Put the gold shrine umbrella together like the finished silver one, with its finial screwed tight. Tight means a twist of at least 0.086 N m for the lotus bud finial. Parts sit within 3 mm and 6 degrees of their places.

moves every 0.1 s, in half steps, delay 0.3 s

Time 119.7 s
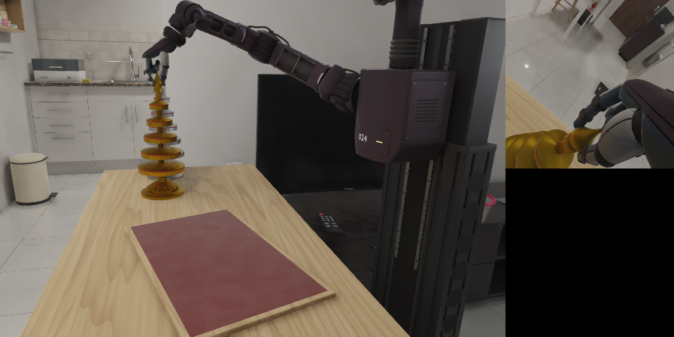C516 R437516512500600500404500473007t504524605i522550606m506538559r492535553l482534548e511491558

Rt508521493
Rt507521493i500481493
Rt501500500i497501500
Rt500497500i497503500
Rt500495499i498505499
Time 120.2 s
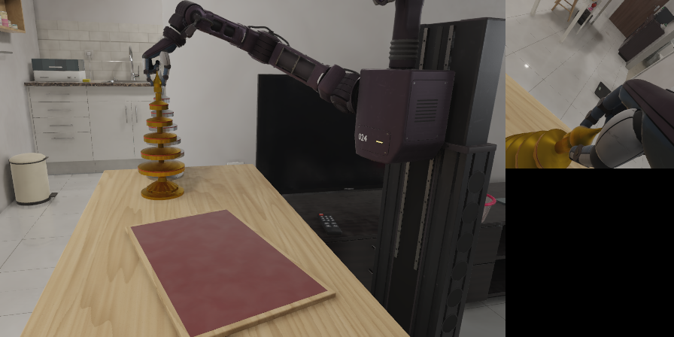C516 R437517512500600500404500473011t513522605i516552606m506538559r492535553l482534548e511491558

Rt498497499i501503499
Rt492499500i506501500
Rt487503500i512497500
Rt486507500i513494500
Rt492508500i508492500
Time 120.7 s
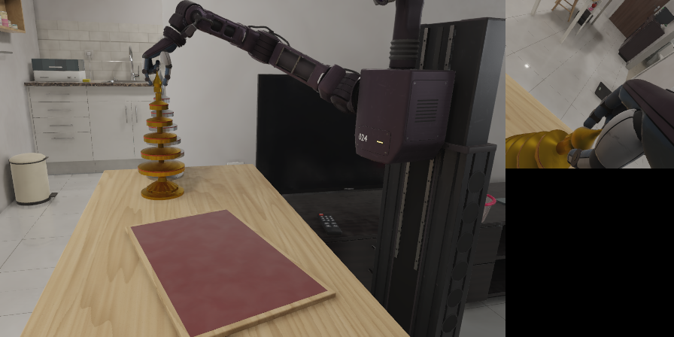C516 R437516512500600500404500473017t512517604i513557605m506538559r492535553l482534548e511491558

Rt502512499i499489498
Rt511516498i492484495
Rt514517497i490482493
Rt516511499i493486495
Rt516511498i492486494
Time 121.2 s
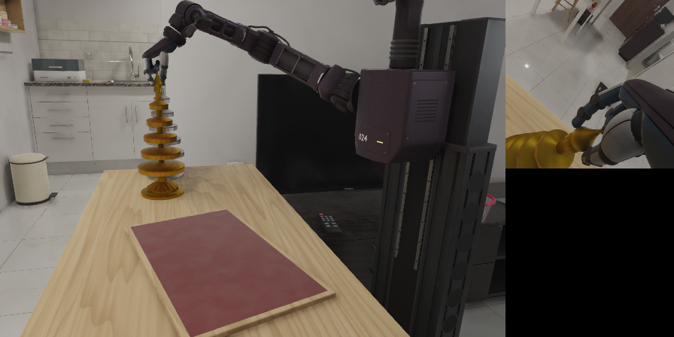C516 R437517512500600500404500473003t500527605i525548605m506538559r492535553l482534548e511491558

Rt515512497i491486492
Rt515514496
Rt514517495
Rt512519493i496483492
Rt511520493
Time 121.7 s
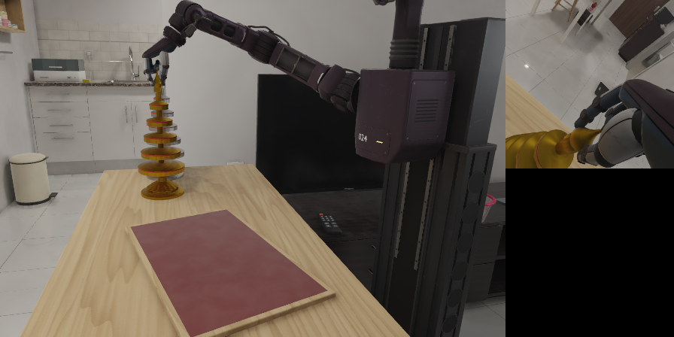C516 R437516512500600500404500473007t505524605i521550606m506538559r492535553l482534548e511491558

hold
Ri503482493
Rt500499499i500502500
Rt499495499i499505500
hold
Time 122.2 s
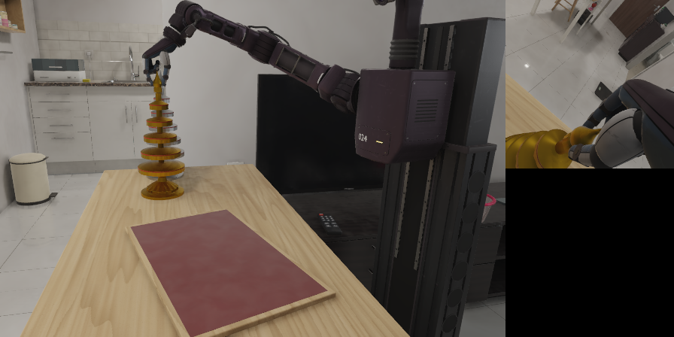C516 R437517512500600500404500473011t514522605i513552605m506538559r492535553l482534548e511491558

Rt494497500i504502500
Rt488501500i510499500
Rt485506500i514495500
Rt489508500i511493500
Rt498510500i503490499
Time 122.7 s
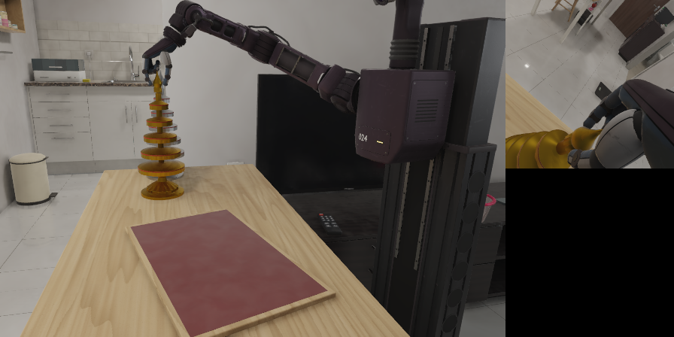C516 R437517512500600500404500473017t511517604i514557605m506538559r492535553l482534548e511491558

Rt508514499i494486496
Rt513517497i490482493
Rt516511498i492486494
Ri494486494
Rt515513498i495486494
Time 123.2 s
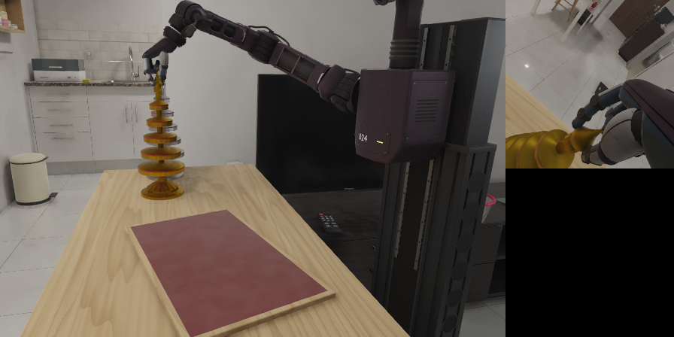C516 R437517512500600500404500473003t500527605i525548605m506538559r492535553l482534548e511491558

Rt514515496i494485493
Rt513516495i492485492
R503500497t513517494
Rt513518493
Ri499482493
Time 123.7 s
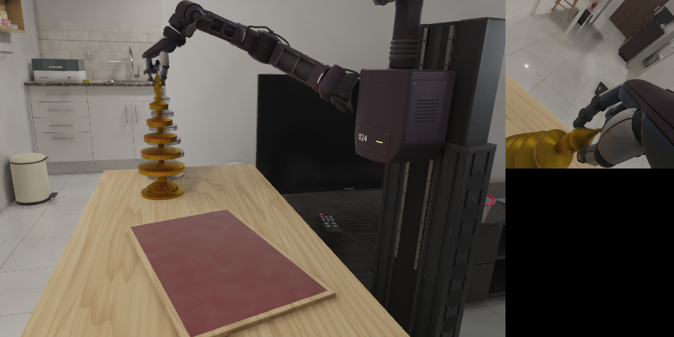C516 R437516512500600500404500473006t505525605i524549606m506538559r492535553l482534548e511491558

hold
Rt501500499i499501500
Rt500497500i500504500
Rt499495500i499505500
Rt496497500i502503500
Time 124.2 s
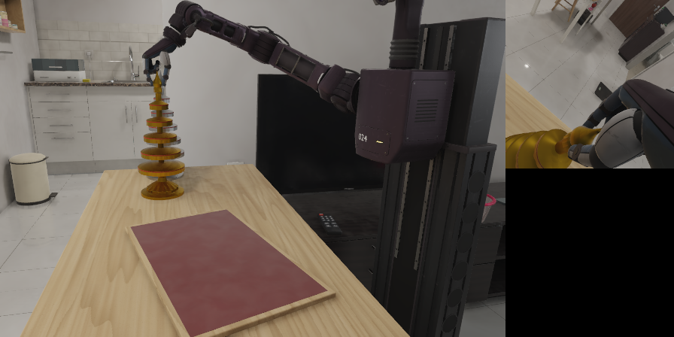C516 R437517512500600500404500473011t515522605i513553606m506538559r492535553l482534548e511491558

Rt491500500i508500500
Rt486504500i513496500
Rt486507500i512493500
Rt493509500i506492499
Rt504513499i497488497
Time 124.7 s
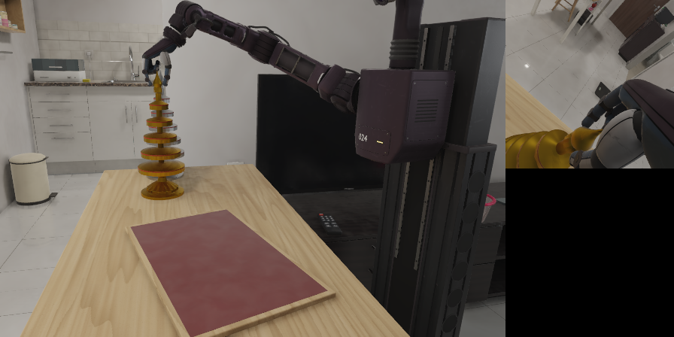C516 R437517512500600500404500473017t508518605i518557606m506538559r492535553l482534548e511491558

Rt513517497i492483494
Rt514517496i491483493
Rt516510498i492486494
Rt515511498
Rt515512497i491486493
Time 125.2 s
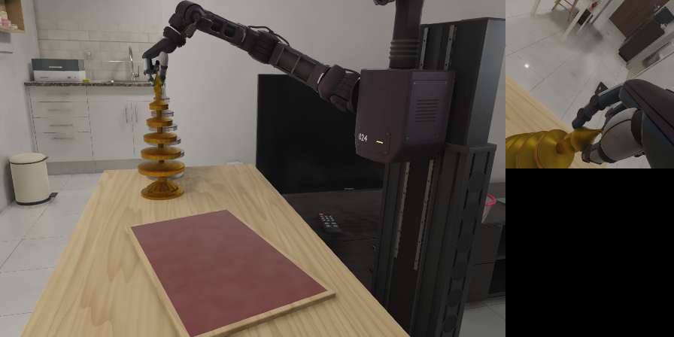C516 R437517512500600500404500473001t500528605i526546605m506538559r492535553l482534548e511491558

Rt515514495
Rt515517494i495485492
Ri500484493
Rt509521493i501483493
Ri500482493
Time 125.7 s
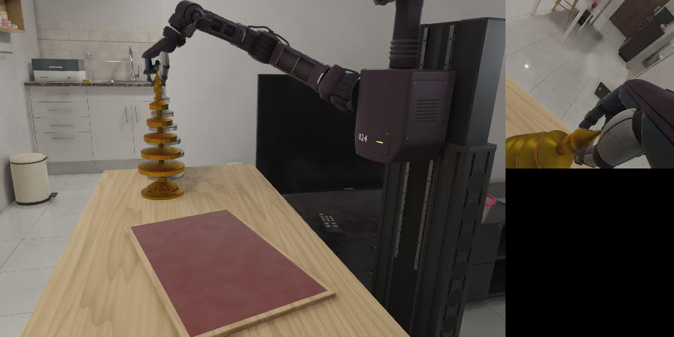C516 R437517512500600500404500473010t508521605i515551606m506538559r492535553l482534548e511491557

Rt507521493
Rt501498499i497503500
Rt501495499i496505499
Rt499496499
Rt494498500i504502500
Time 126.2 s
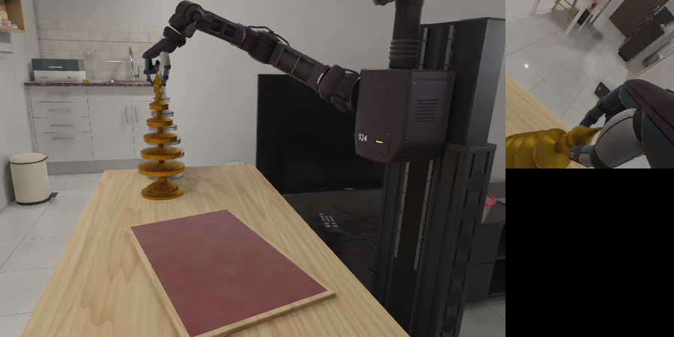C516 R437517513500600500404500473011t513522605i517552606m506538559r492535553l482534548e511491558

Rt488502500i511498500
Rt486506500i514494500
Rt490508500i509493500
Rt500511500i501490499
Rt509515499i493485496
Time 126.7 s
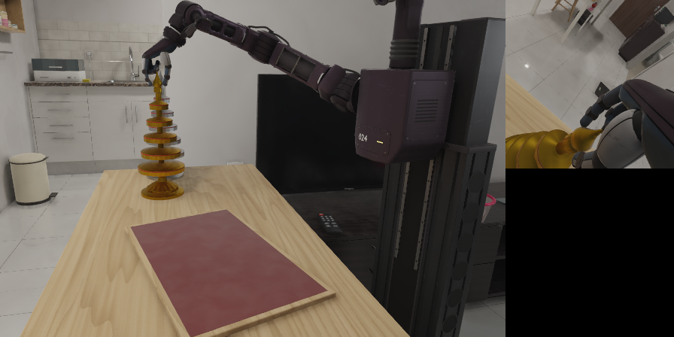C516 R437517512500600500404500473016t505518604i521556605m506538559r492535553l482534548e511491557

Rt514517497i490482493
Rt516511498i492486494
Ri494486494
Rt515514497i497486494
Rt513516496i494485493
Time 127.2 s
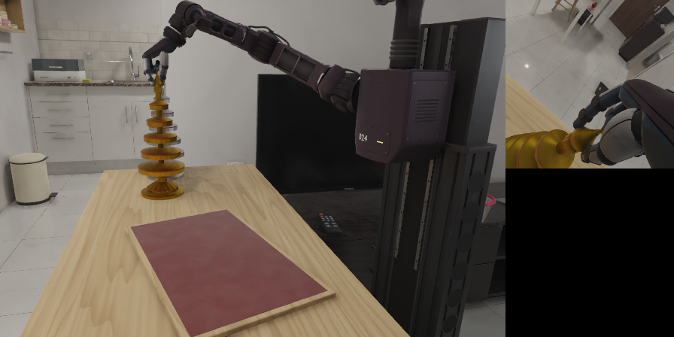C516 R437517512500600500404500473005t501526605i522549606m506538559r492535553l482534548e511491558

Rt512517495i493484492
Rt512518494
Rt510519493
Rt508521492i502482493
hold
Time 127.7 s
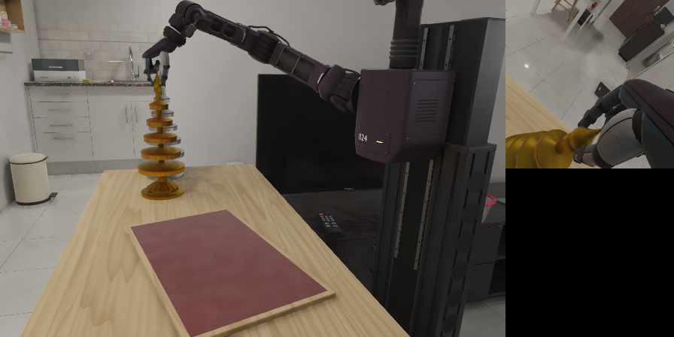C516 R437516512500600500404500473010t509522606i516552606m506538559r492535553l482534548e511491558

Rt500499499i500501500
Rt499496500i498504500
Rt499495500i499505500
Rt495497500i503503500
Rt489501500i509500500
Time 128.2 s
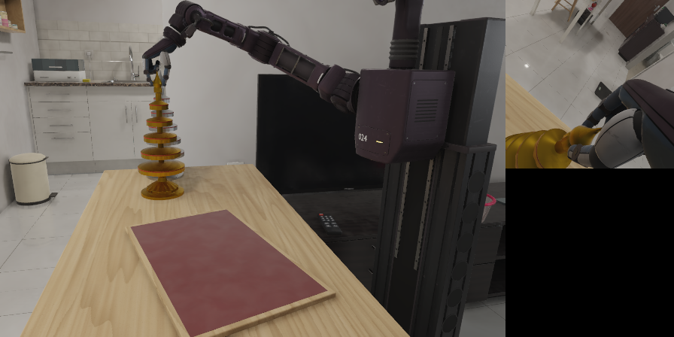C516 R437517512500600500404500473012t514521605i513554606m506538559r492535553l482534548e511491558

Rt485505500i513495500
R503500499t487507500i511493500
Rt496509500i505491499
Rt507514499i496487497
Rt514518497i491483493
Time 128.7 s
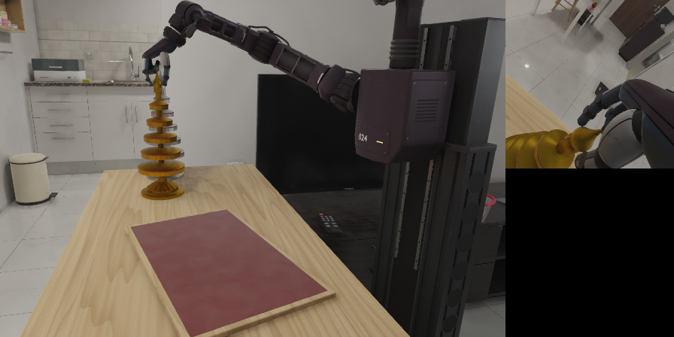C516 R437517512500600500404500473014t501520605i523555606m506538559r492535553l482534548e511491557

Rt517512498
Rt516511498
Ri492486493
Rt514514496
Rt514515495i492485492
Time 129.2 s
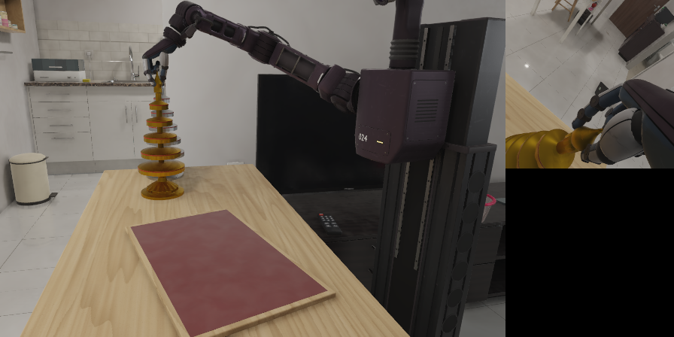C516 R437517512500600500404500473003t502526605i525547605m506538559r492535553l482534548e511491558

Rt514517494
Rt512519493i496483492
Rt509521493i500483493
hold
Rt500500499i500501500
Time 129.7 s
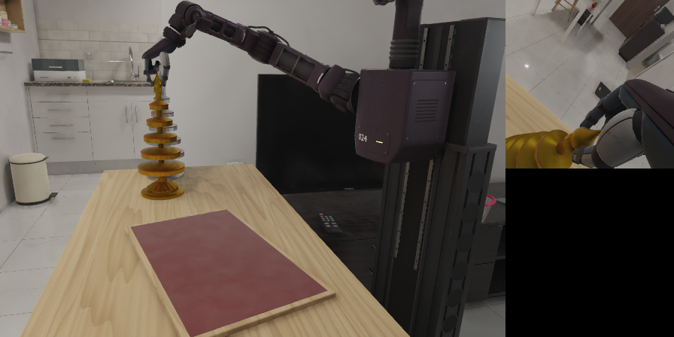C516 R437517512500600500404500473011t511521605i514552605m506538559r492535553l482534548e511491558

Rt500498499i500503500
Rt500496499i500505500
Rt497497500i501503500
Rt492499500i507501500
Rt487503500i512497500
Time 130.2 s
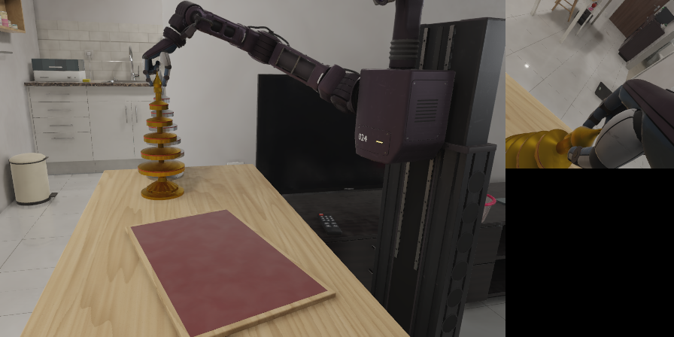C516 R437517512500600500404500473014t514520605i513555605m506538559r492535553l482534548e511491558

Rt486507500i513494500
Rt491508500i507492499
Rt502512500i499489498
Rt511516498i492484495
Rt514517497i490483493
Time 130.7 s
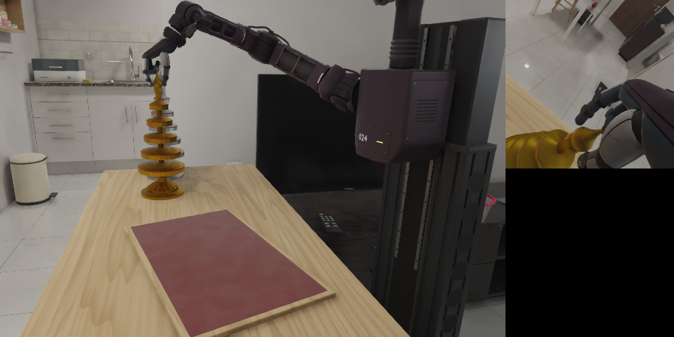C516 R437517512500600500404500473011t499521605i526553606m506538559r492535553l482534548e511491558

Rt516511498i493487494
Ri496487495
Rt513516496i501488495
Rt512517495i496485493
Rt511517494i495483492
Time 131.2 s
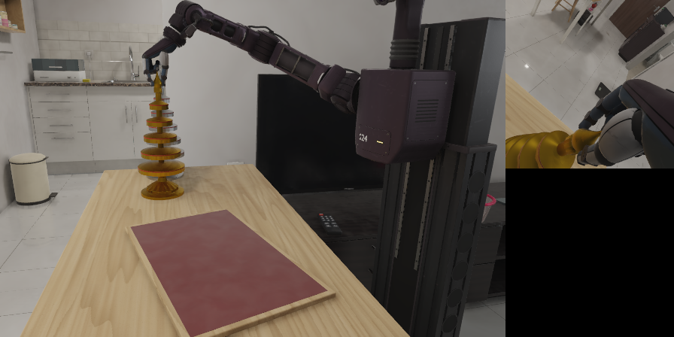C516 R437517512500600500404500473008t505523606i519550606m506538559r492535553l482534548e511491557

Rt511518493
Rt511519493i496482492
hold
Rt508521493
Rt501499499i499502500
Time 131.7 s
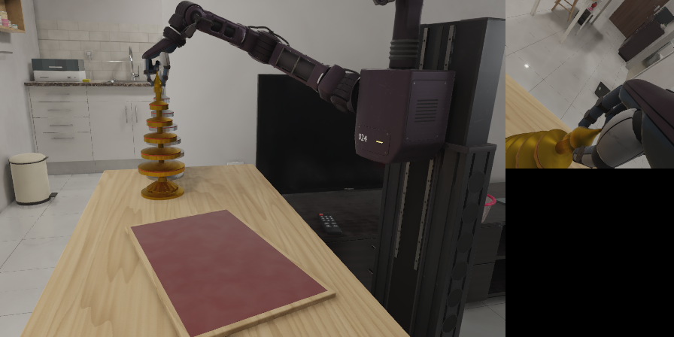C516 R437517512500600500404500473010t509522605i517552606m506538559r492535553l482534548e511491558

Rt500496499i499505500
Rt499496500
Rt494498500i504503500
Rt488501500i510499500
Rt486506500i514495500
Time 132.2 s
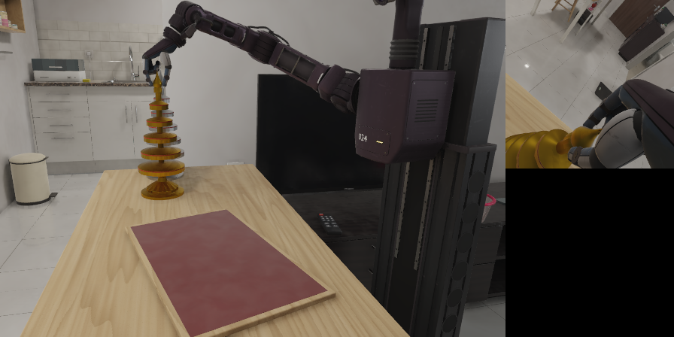C516 R437517512500600500404500473015t514519604i512555605m506538559r492535553l482534548e511491558

Rt489508500i510493500
Rt498510500i503490499
Rt508514499i495486496
Rt514517497i491482493
Rt516511498i492486494
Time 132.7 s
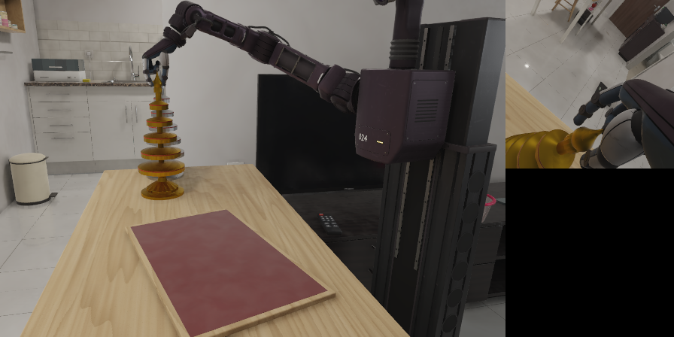C516 R437517512500600500404500473009t498523605i526552606m506538559r492535553l482534548e511491558

hold
Rt515511497i491486493
Rt514514496
Rt514516495i494485492
Rt512519494i497484493
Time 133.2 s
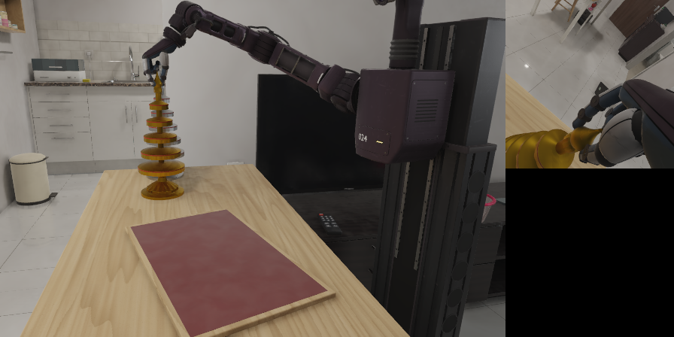C516 R437517512500600500404500473005t503525605i524548605m506538559r492535553l482534548e511491558

Rt511520493
Rt509521493
hold
Rt500500499i500501500
Rt499497499i499504500
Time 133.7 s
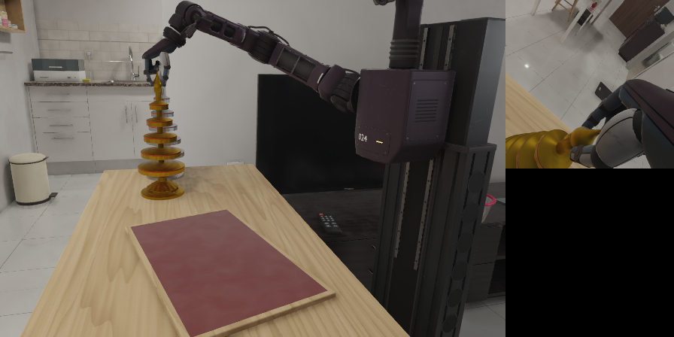C516 R437517512500600500404500473011t513521605i513552605m506538559r492535553l482534548e511491558

Rt499496499i499505499
Rt496497500i502503500
Rt491500500i508500500
Rt486504500i513496500
Rt487507500i513493500
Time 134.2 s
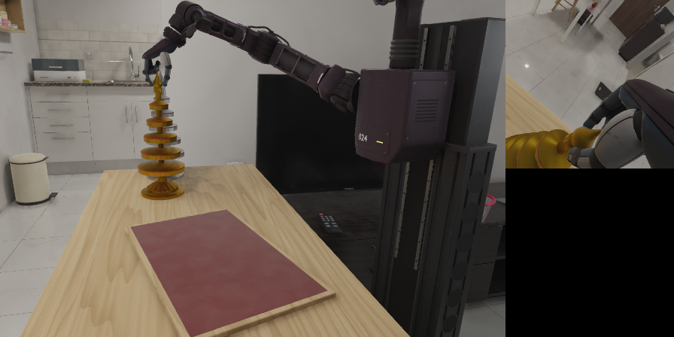C516 R437517512500600500404500473016t513518604i512556605m506538559r492535553l482534548e511491558

Rt493509500i506492499
Rt504513499i497488497
Rt512517498i491483494
Rt514516497i491483493
Rt516510499i493487495
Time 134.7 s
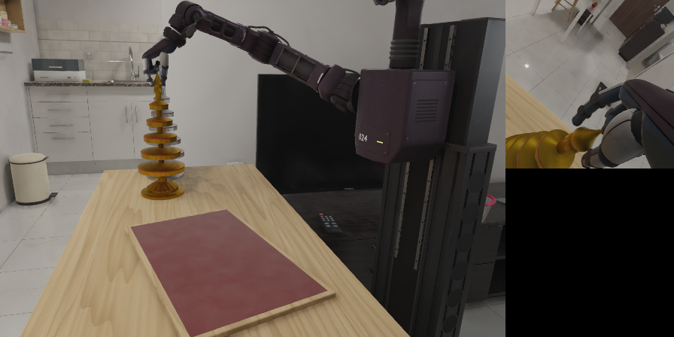C516 R437517512500600500404500473006t498525605i527550605m506538559r492535553l482534548e511491558

Rt516511498i493487494
Rt516513497
Rt515515495i494485492
Rt513517494i495484492
Rt513518493
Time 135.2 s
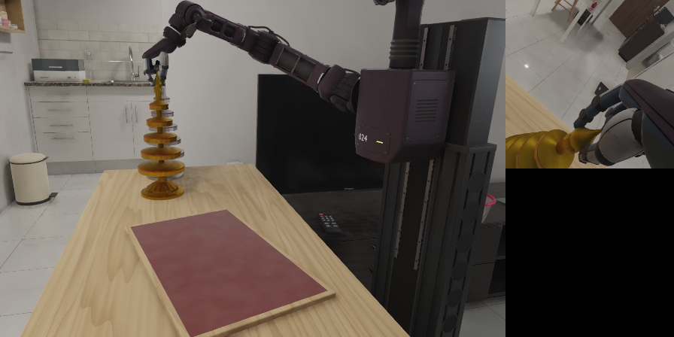C516 R437517512500600500404500473006t503525605i522549606m506538559r492535553l482534548e511491558

Rt512519493
Ri499482493
hold
Rt502498500i497503500
Rt502495500i498505500
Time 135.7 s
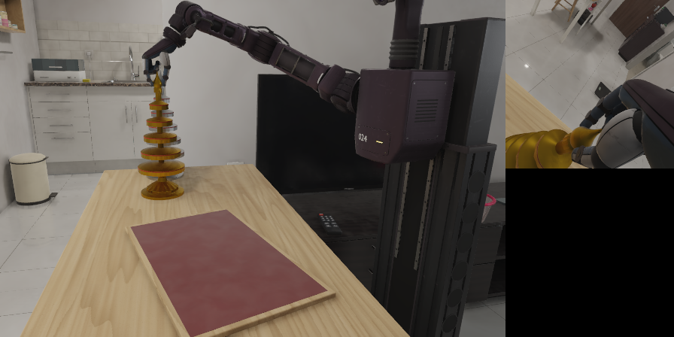C516 R437517512500600500404500473010t511522605i516552605m506538559r492535553l482534548e511491558

Rt499496500
R503500499t494498500i505502500
Rt487502500i511498500
Rt486506500i514494500
Rt490508499i509493499
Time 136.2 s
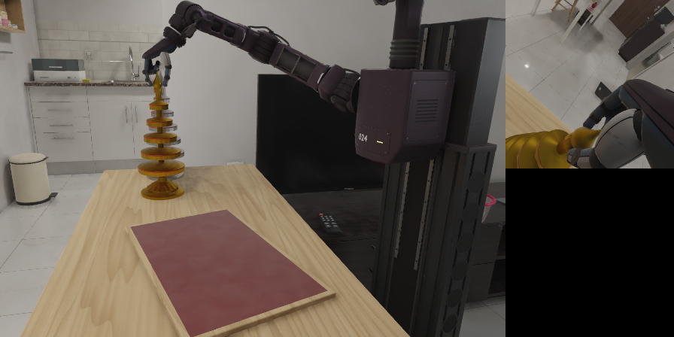C516 R437517512500600500404500473017t513518605i513557606m506538559r492535553l482534548e511491558

Rt500511499i501490498
Rt510515498i493485495
Rt514517497i491482493
Rt515511499i492486495
Rt515511498i491487494
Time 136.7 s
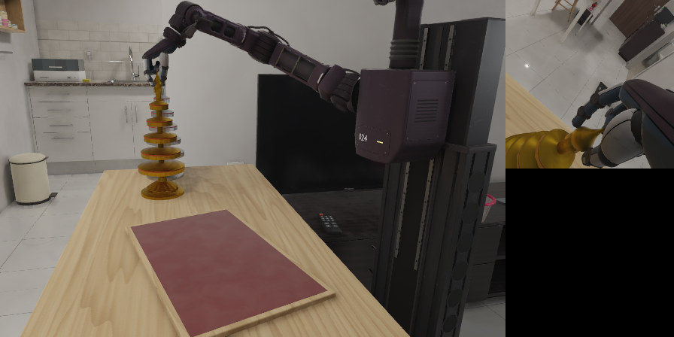C516 R437517512500600500404500473004t499526604i526548605m506538559r492535553l482534548e511491558

Ri491486493
Rt514514496i493485493
Rt513517494i497484492
Rt512519493i498484492
Rt510520493i498483492
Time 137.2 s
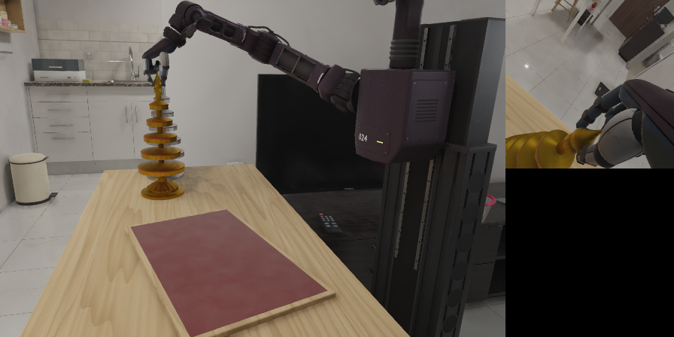C516 R437517512500600500404500473008t505523605i519550606m506538559r492535553l482534548e511491558

Ri497482493
Rt508521493
Rt500499499i500501500
Rt500496499i500504500
Rt499495500i500505500
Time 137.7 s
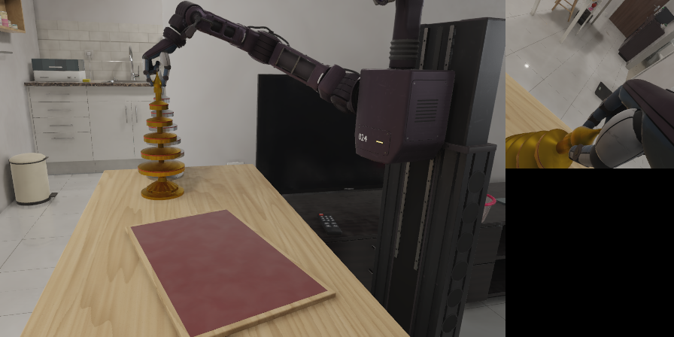C516 R437517512500600500404500473011t514522605i513553605m506538559r492535553l482534548e511491558

Rt495497500i503503500
Rt489500500i509499500
Rt485505500i513495500
Rt487507500i512493500
Rt496510500i505491499
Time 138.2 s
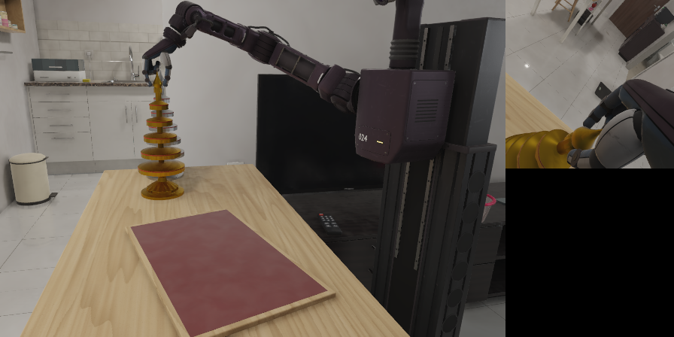C516 R437517512500600500404500473018t512517605i514557606m506538559r492535553l482534548e511491558

Rt507514499i496487497
Rt513518497i490483493
Rt516511498i491486494
hold
Rt515512498i494486494
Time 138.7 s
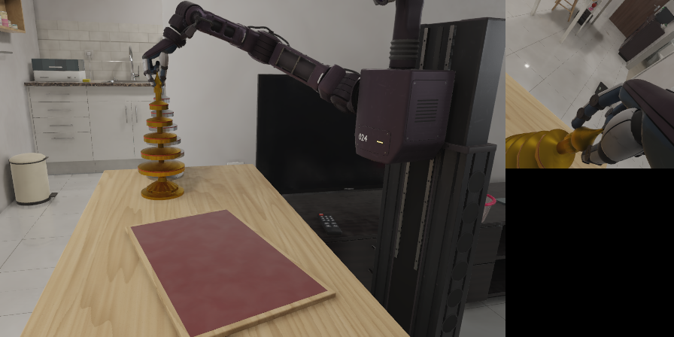C516 R437517512500600500404500473002t500527605i525547605m506538559r492535553l482534548e511491558

Rt514515496
Rt513517495i496485493
Rt511518493
Rt511520493i498482492
Rt509520493
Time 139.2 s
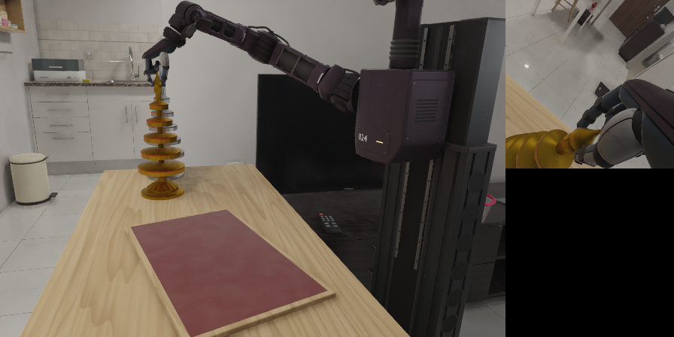C516 R437517512500600500404500473009t507522606i519551606m506538559r492535553l482534548e511491558

hold
Rt503500499i496501499
Rt503497499i496504499
Rt502496500i496505500
Rt499497500i500503500
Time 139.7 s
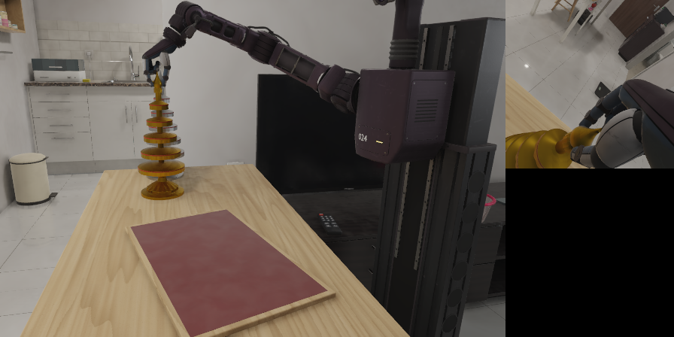C516 R437517512500600500404500473011t511522605i517552606m506538559r492535553l482534548e511491558

Rt492499500i506501500
Rt487503500i512497500
Rt485507500i513494500
Rt492508500i508492500
Rt502512500i499489498
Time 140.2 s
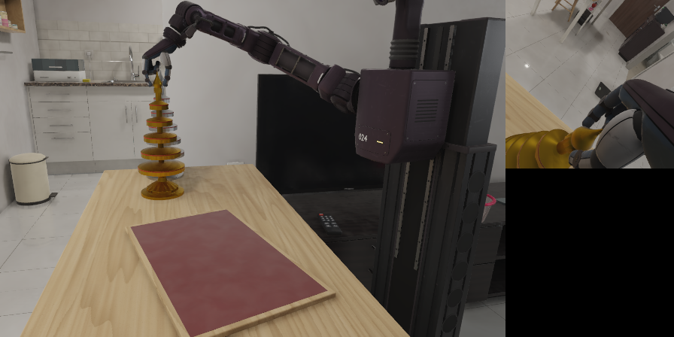C516 R437517512500600500404500473017t509518605i517557605m506538559r492535553l482534548e511491558

Rt512516498i492484495
Rt514517497i490482493
Rt516511498i492486494
hold
Rt515512497i492486493
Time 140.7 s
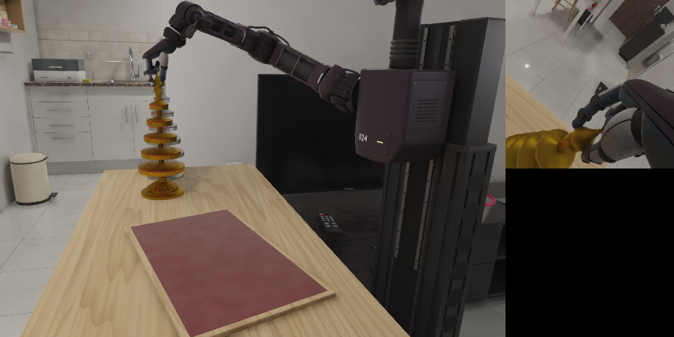C516 R437517512500600500404500473002t500527605i525547605m506538559r492535553l482534548e511491558

Rt514515495
Rt513517494i495484492
Rt512518494
Rt512519493
Rt511520493i497482492
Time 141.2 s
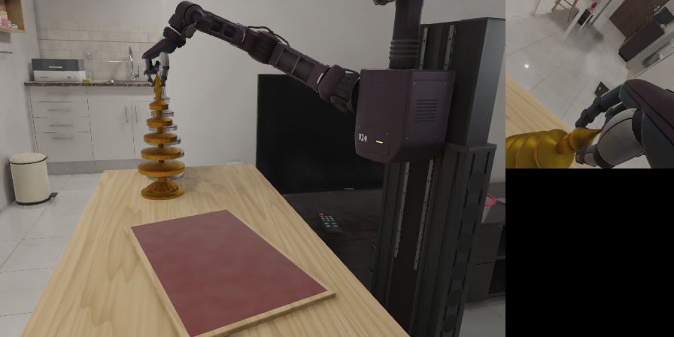C516 R437517512500600500404500473008t506523605i521550606m506538559r492535553l482534548e511491558

hold
Rt504498500i494503500
Rt503495500i494506500
Rt501496500
Rt496498500i503502500
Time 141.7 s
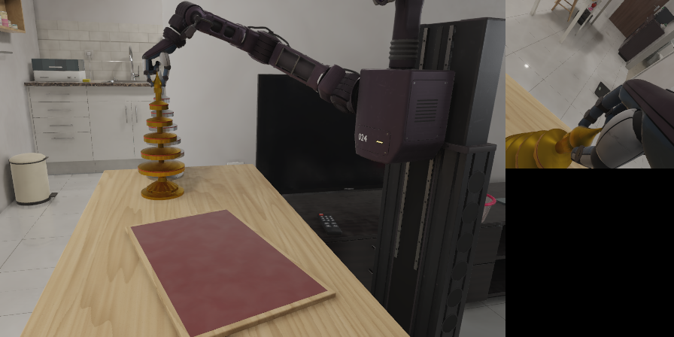C516 R437517512500600500404500473010t511522605i518552606m506538559r492535553l482534548e511491558

Rt489501500i510498500
Rt486506500i514495500
Rt488508499i510493499
Rt498510499i503491498
Rt508514499i495486496
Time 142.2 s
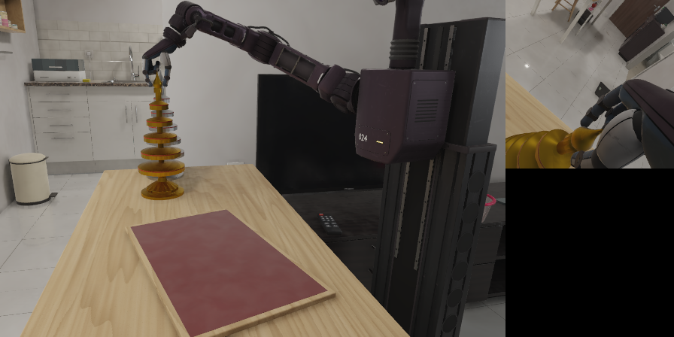C516 R437517512500600500404500473016t506518605i519556606m506538559r492535553l482534548e511491558

Rt514517498i491482494
Rt516511499i492486495
Rt515511498i491486494
Rt515512497i491486493
Rt514514496
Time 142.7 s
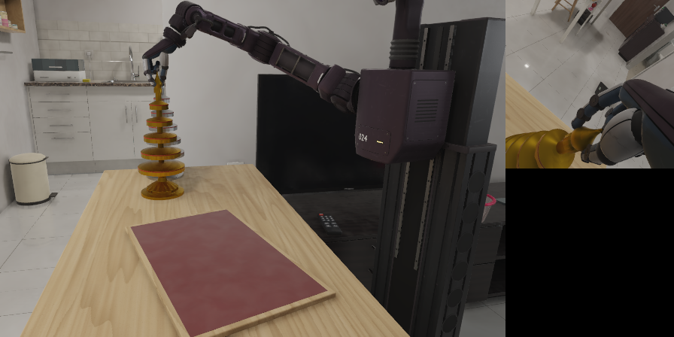C516 R437517512500600500404500473002t501527605i526547605m506538559r492535553l482534548e511491558

Rt514516495i495484492
Rt514518494
Rt513519493
Rt511520493i498482492
hold
